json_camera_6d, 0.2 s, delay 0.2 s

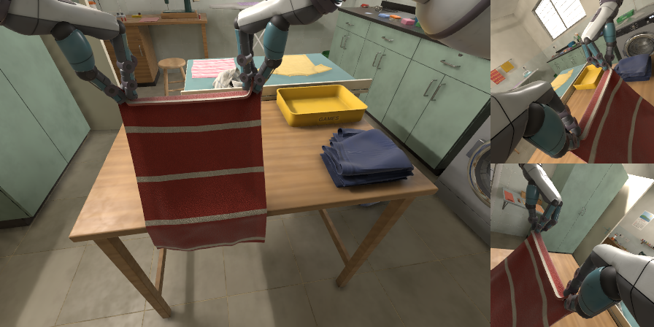R 14 -164 442, -16 66 73, -80 -52 30, 0, tips 21 47 154, 31 63 155, 4 59 153. L -222 -136 409, 11 62 78, -57 68 -46, 0, tips 18 -44 153, 30 -61 154, 7 -63 155. Base. Head -10 42. Camera 465, 0 -74 -67
{"right": {"position": [0.014, -0.164, 0.442], "rotation": [-0.578, 0.541, -0.611, -0.801, -0.521, 0.296], "gripper": 0.000, "thumb": [0.021, 0.047, 0.154], "index": [0.031, 0.063, 0.155], "middle": [0.004, 0.059, 0.153]}, "left": {"position": [-0.222, -0.136, 0.409], "rotation": [0.818, 0.388, -0.425, -0.565, 0.683, -0.463], "gripper": 0.000, "thumb": [0.018, -0.044, 0.153], "index": [0.030, -0.061, 0.154], "middle": [0.007, -0.063, 0.155]}, "base": [0.000, 0.000, 0.000], "head": [-0.173, 0.731]}

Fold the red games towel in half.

{"right": {"position": [0.008, -0.179, 0.483], "rotation": [-0.579, 0.544, -0.608, -0.802, -0.516, 0.301], "gripper": 0.000, "thumb": [0.026, 0.086, 0.136], "index": [0.028, 0.036, 0.142], "middle": [0.007, 0.048, 0.147]}, "left": {"position": [-0.228, -0.150, 0.450], "rotation": [0.817, 0.390, -0.424, -0.567, 0.675, -0.472], "gripper": 0.000, "thumb": [0.026, -0.083, 0.136], "index": [0.028, -0.037, 0.142], "middle": [0.007, -0.049, 0.148]}, "base": [0.000, 0.000, 0.000], "head": [-0.174, 0.731]}
